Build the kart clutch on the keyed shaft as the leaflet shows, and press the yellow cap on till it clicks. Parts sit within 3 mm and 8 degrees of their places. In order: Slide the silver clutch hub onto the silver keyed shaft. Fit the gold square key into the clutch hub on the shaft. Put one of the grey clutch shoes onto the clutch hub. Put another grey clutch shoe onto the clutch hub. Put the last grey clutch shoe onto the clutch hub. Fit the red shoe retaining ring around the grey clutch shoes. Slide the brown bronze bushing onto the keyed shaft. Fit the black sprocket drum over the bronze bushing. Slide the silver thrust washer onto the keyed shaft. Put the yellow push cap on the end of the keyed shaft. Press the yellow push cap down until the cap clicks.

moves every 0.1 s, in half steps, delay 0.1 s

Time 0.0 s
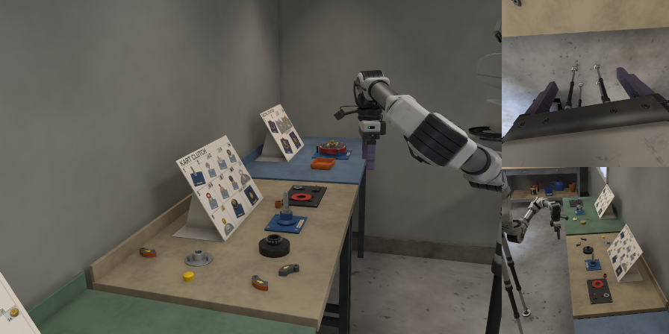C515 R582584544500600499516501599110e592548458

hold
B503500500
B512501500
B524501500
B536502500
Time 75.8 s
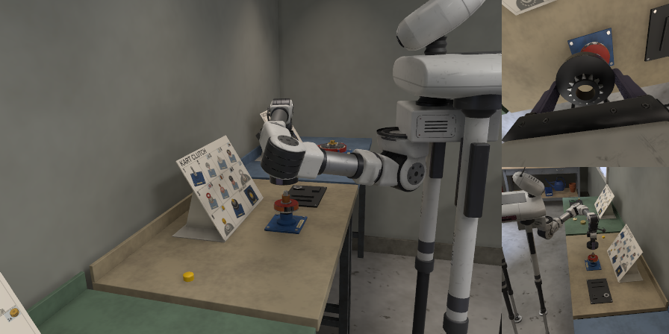C515 R524604582500600499535501594095e516562494

R503558512
R500564500
R501560498
R501544498
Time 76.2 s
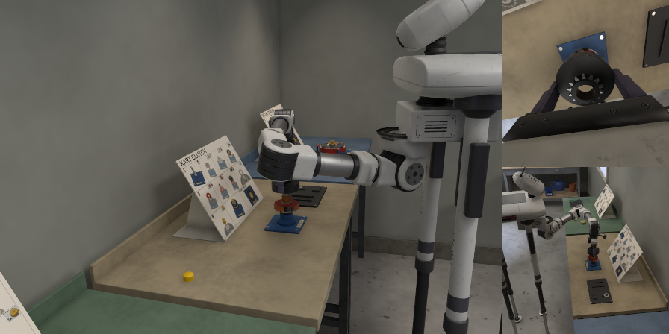C515 R525617586500600499535500594095e513568498

R500526500
R500512500
hold
hold
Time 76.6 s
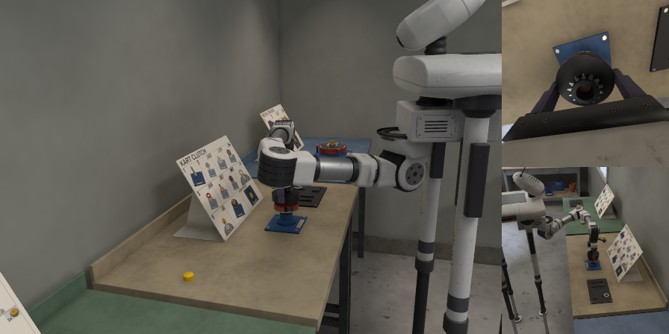C515 R525623586500600500535500594095e513570498

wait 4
R500498500
R500500500
R500504500
R500506500
R500506500
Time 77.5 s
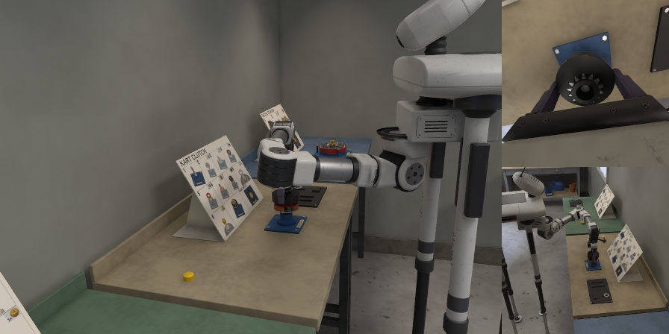C515 R525623586500600500535500594095e513570498

R500506500
hold
hold
hold
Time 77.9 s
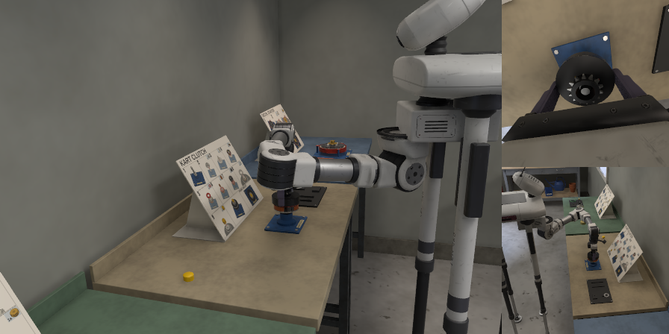C515 R525625586500600500535500594095e513571498

R500510500
R500522500
R500522500
R500514500
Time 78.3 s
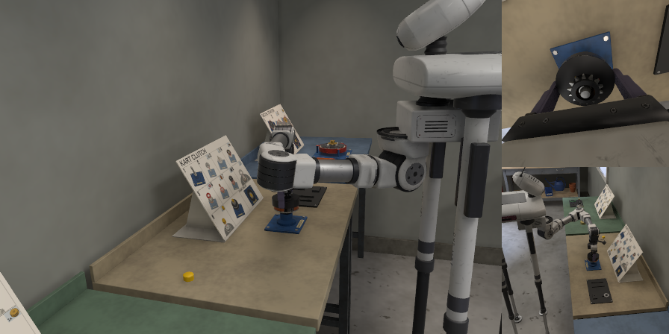C515 R525628586500600500535500594095e513572497

R500506500
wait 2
R500498500
R500500500500500500510
hold
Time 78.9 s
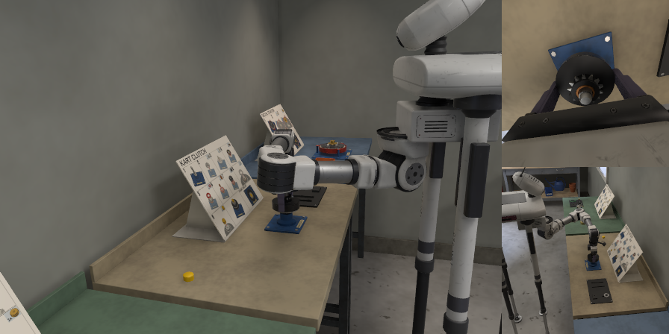C515 R525630586500600500535500594095e512574497

hold
hold
hold
hold
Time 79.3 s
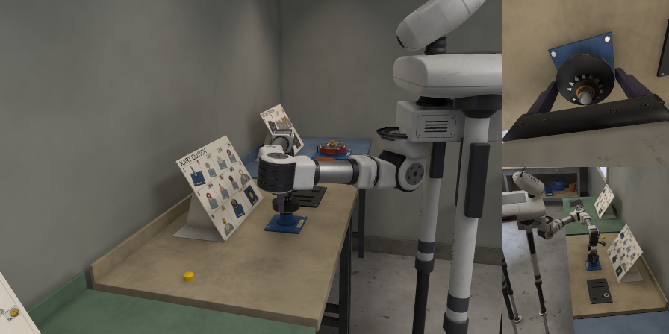C515 R525630586500600500535500594105e512574497

R500498500
R500482500
R500462500
R501438503
R502424510
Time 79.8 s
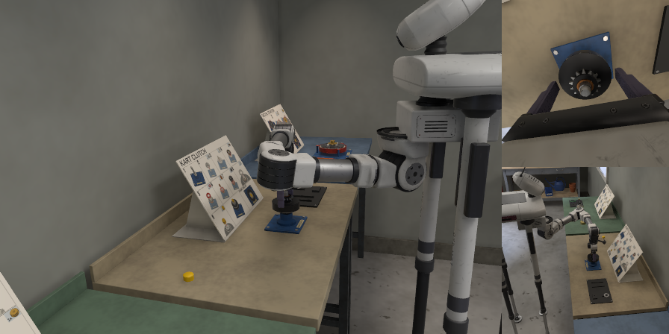C515 R525624586500600500535500594105e513571497

R509436536
R515458565500500500460
R521486595500500500460
R526506611500500500460
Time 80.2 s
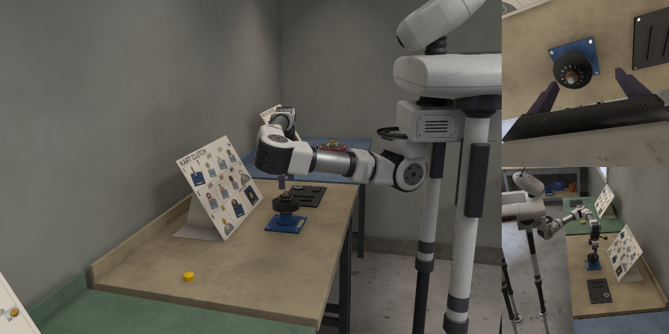C515 R527612597500600500535500594105e512564506

R528520616
R527528618502498501460
R525530617
R525530617
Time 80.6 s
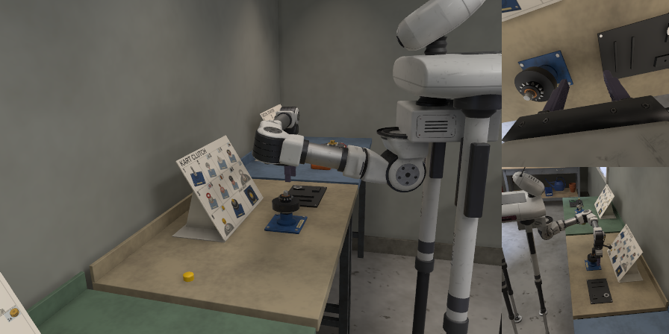C515 R533617622500600499534501594065e511564532

R526530620
R526532620
R525534617502498501500
R524536614
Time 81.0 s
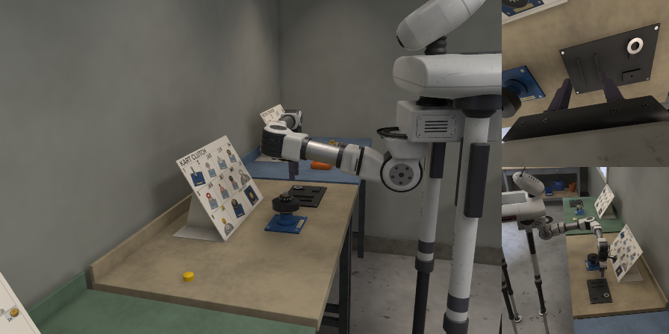C515 R539623648500600499534501594053e517567558

R523542607
R521548595
R514552571
R509552551
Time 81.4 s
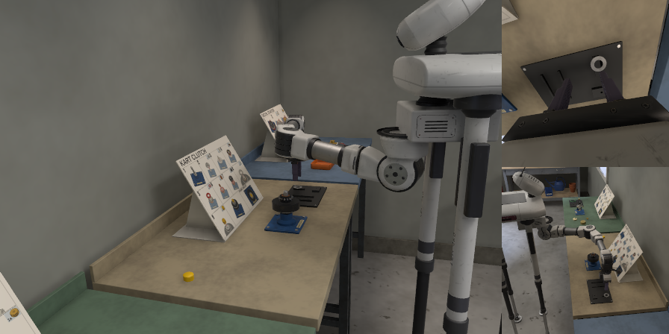C515 R544634671500600499533501594053e531574582

R504542529
R501532512
R498516504
hold
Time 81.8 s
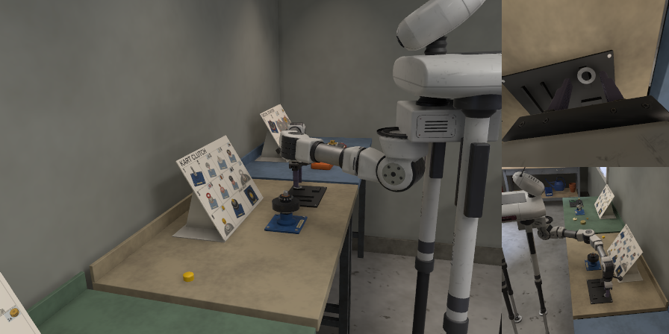C515 R545640675500600500533500594053e534578586

R500500500
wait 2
R500508500
R499514502
R501516503
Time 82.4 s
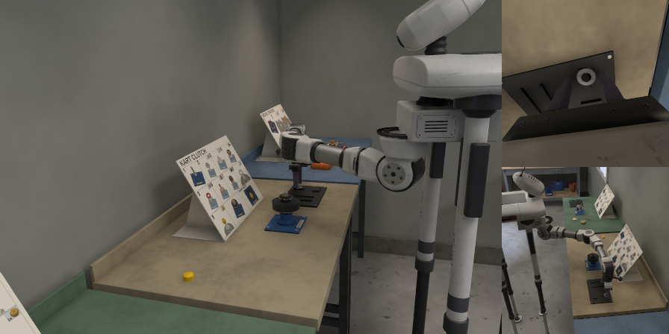C515 R545642675500600500533500594053e534578586

R501512503
hold
R500502500
R500500500500498500472
hold
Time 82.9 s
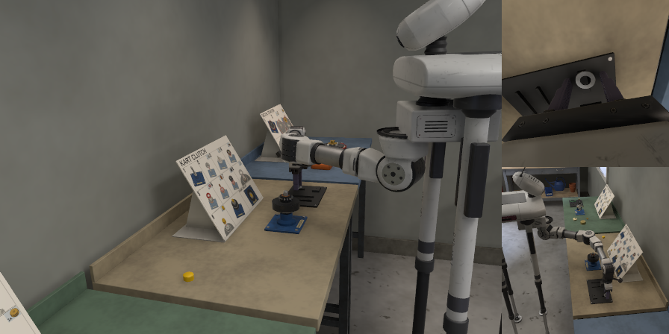C515 R545644676500600500533500594053e534580586

hold
hold
hold
hold
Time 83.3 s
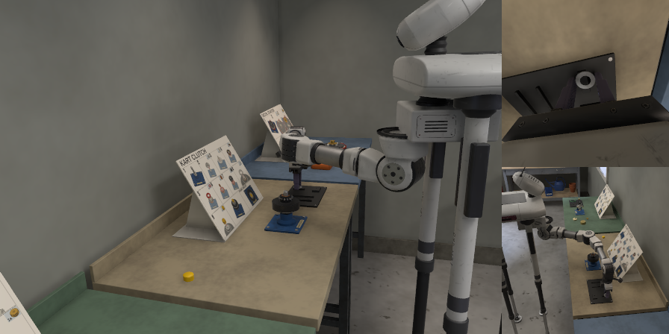C515 R545644676500600500532500595035e534580586

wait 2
R500482496
R497462488
R492444467499498497500
R487440445
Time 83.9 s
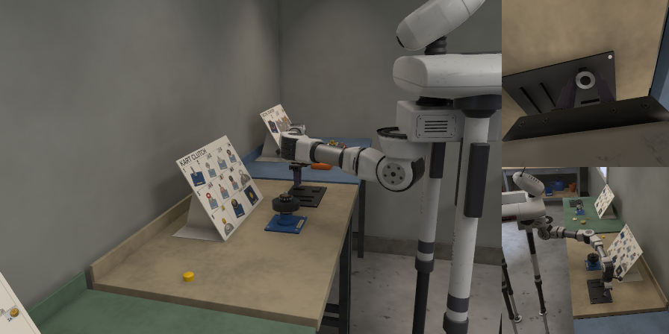C515 R545640674500600500533500595035e533577585

R480442421498496495500
R478446403498494495500
R476452390498494495500
R474460385498494495500e448488392
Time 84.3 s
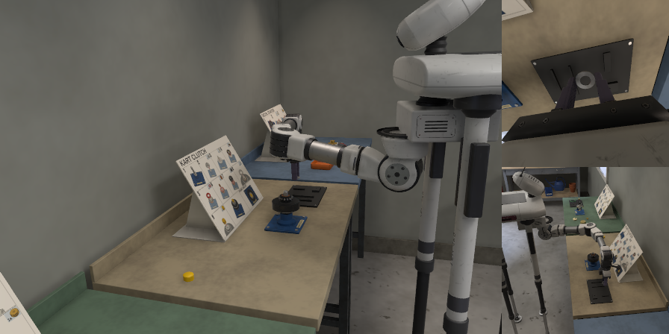C515 R540626656503600500529499596035e520569564

R473462382496494494500
R474464380496494494500
R474462380496494494500
R474464380496492494500
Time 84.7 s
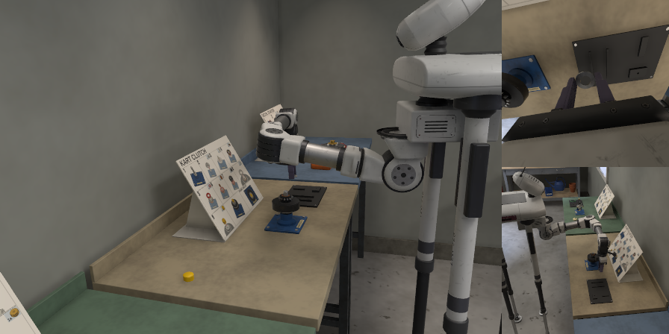C515 R535618633506600499525499597035e513567546

R471464381498492495500
R471466381498494495500
R474474385496494494500
R475488392496494494500
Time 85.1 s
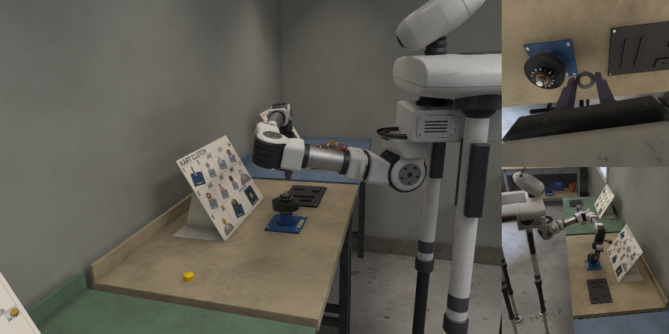C515 R529611607510600499520499598035e510565520

R480510413498496495500
R485528435499496497500
R492534465
R497528488498500499500
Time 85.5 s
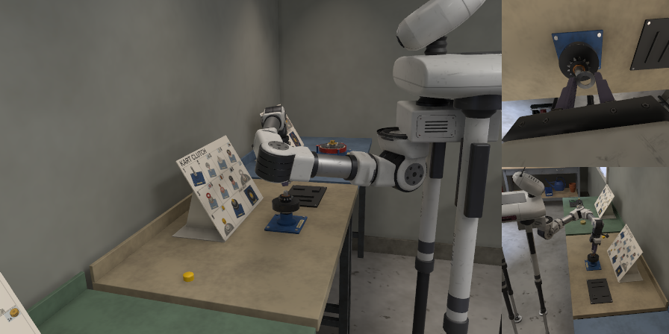C515 R525612588513599498516499599035e512568500

R498516499
hold
hold
R500500500
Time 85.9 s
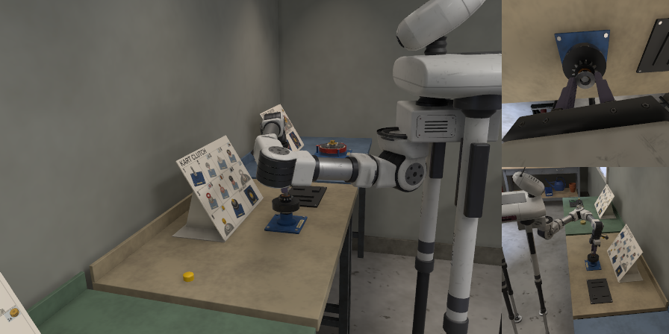C515 R525616586513599498516500599035e513570499

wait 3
R500508500
R500514500
R500514500
R500510500
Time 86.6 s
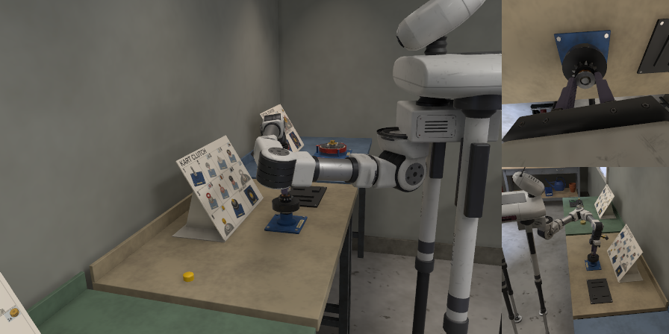C515 R525617586513599498516500599035e512571499

hold
R503504499502500505500
R503504499503500517500
R502504501504500524500
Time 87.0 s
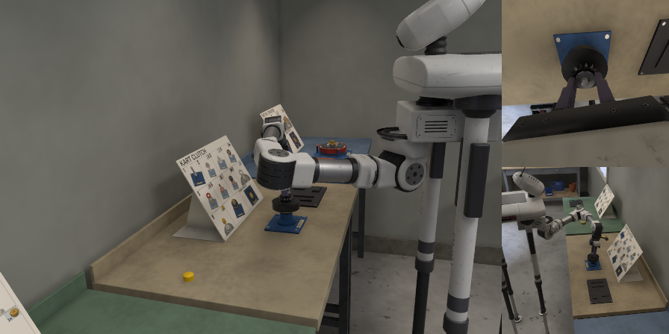C515 R525619586512599498516500599035e512572498

R500506500503500517500
R500506500
R500504500
R500502500500500500500
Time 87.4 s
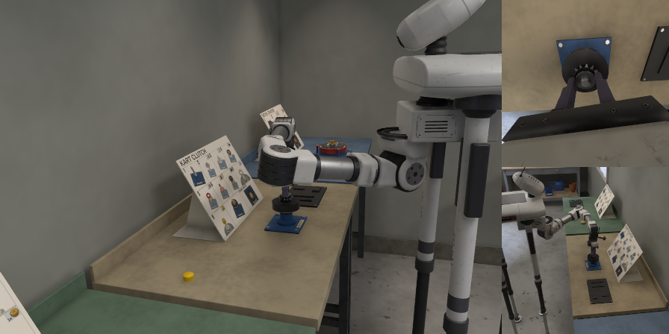C515 R525620586500600500516500599035e513569497

hold
hold
R500500500500500500510
R500500500500500500509
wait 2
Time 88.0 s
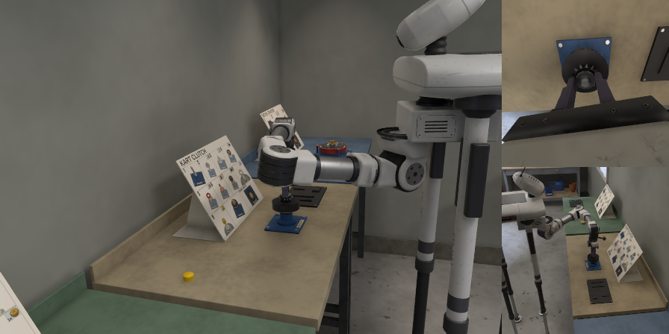C515 R525620586500600500516500599035e513569497

hold
hold
R500492500
R500476500
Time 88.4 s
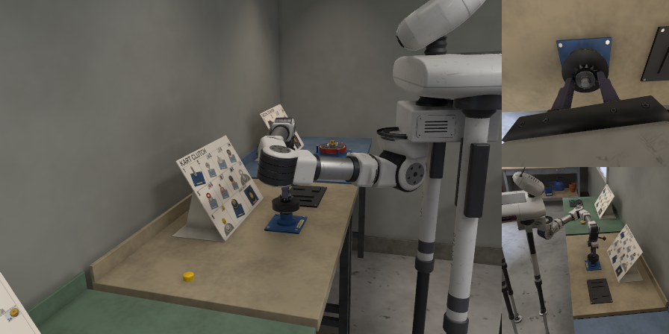C515 R525620586500600500516500599044e513569497

R498452499
R495430496
R485434481500498500500
R466454459
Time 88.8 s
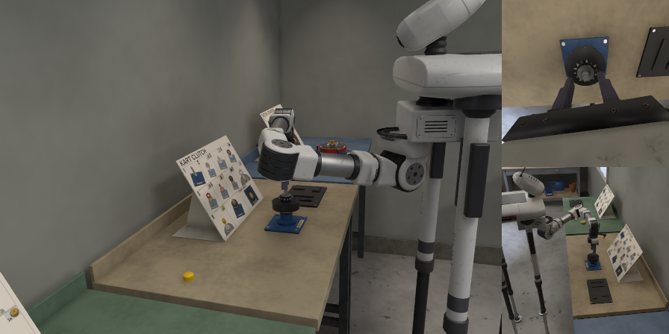C515 R524610586500600500516500599044e514564497

R446480438500496500500e525494439
R432504425500494500500e538484423
R429522417500494500504e540496422
R428530414500496500500
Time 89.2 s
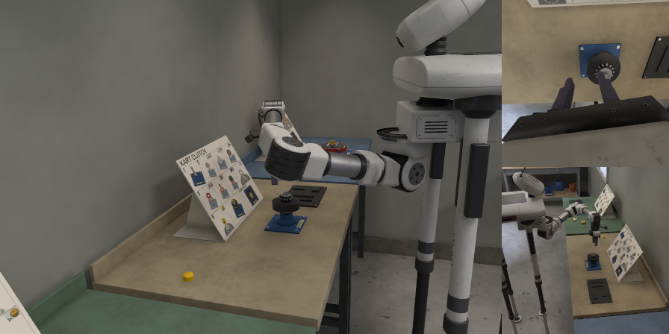C515 R514605574500600500513500599044e520561485

R426534415500496500500
R426536415499494502500
R426536415499494502500
R428536416499496502500
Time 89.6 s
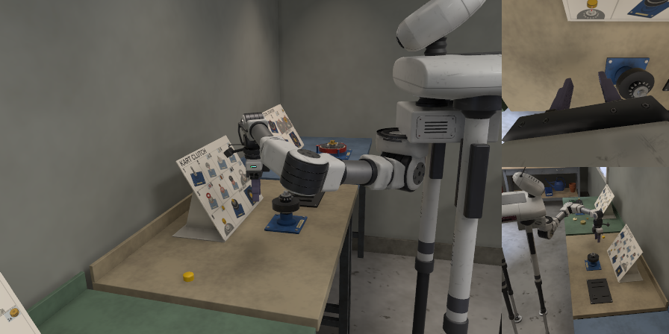C515 R498612555500600501509499600048e527567470

R426536415499496502500
R426536415500494500500
R428534416498494499500
R428534416499496502500
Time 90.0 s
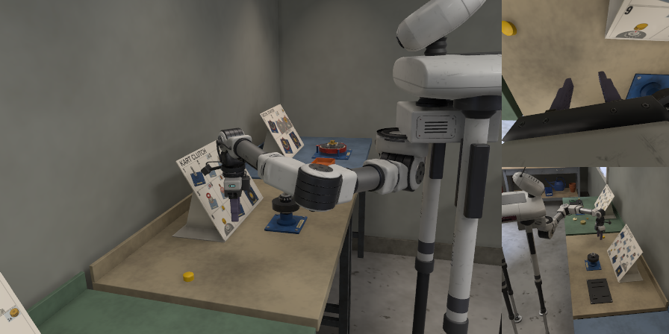C515 R482620536500600501506499600048e532573462

R428536416499496502500
R428536416499494502500
R429540417499494502500
R433542423499496502500
